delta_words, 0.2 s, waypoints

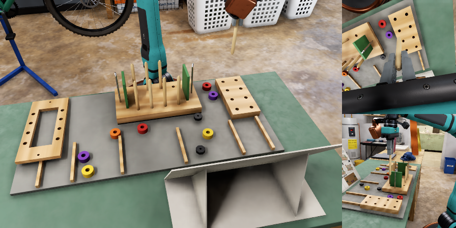R 210 430 872, 0 100 0, 100 0 4, 11. Camera 749, -1 70 72, 100 1 0

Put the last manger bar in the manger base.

R left 82 up 43 away 4 tipaway 0 close 11
